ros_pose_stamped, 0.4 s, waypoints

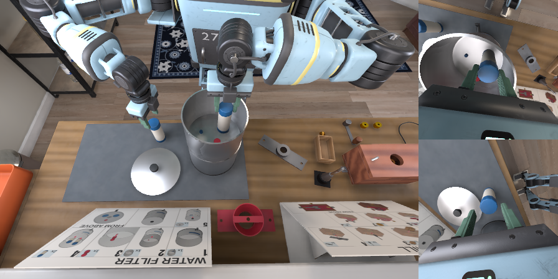R 405 -244 166, 2 -1 -100, -99 16 -2, 56. L 408 19 285, 1 -1 -100, -12 99 -1, 42. Base. Camera 754 14 750, -45 -6 -89, -13 99 0
right_pose: {position: {x: 0.4046, y: -0.2441, z: 0.1658}, orientation: {x: -0.649, y: 0.761, z: -0.010, w: 0.003}}
right_gripper: {position: 0.0562}
left_pose: {position: {x: 0.4083, y: 0.0191, z: 0.2853}, orientation: {x: -0.058, y: 0.998, z: -0.003, w: 0.005}}
left_gripper: {position: 0.0422}
base: {forward: 0.0000, left: 0.0000, turn_left: 0.000}

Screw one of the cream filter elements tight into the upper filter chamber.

right_pose: {position: {x: 0.4046, y: -0.2440, z: 0.1660}, orientation: {x: -0.648, y: 0.762, z: -0.011, w: 0.004}}
left_pose: {position: {x: 0.4076, y: 0.0186, z: 0.2848}, orientation: {x: 0.374, y: 0.927, z: 0.001, w: -0.005}}
left_gripper: {position: 0.0324}
base: {forward: 0.0001, left: -0.0001, turn_left: 0.000}
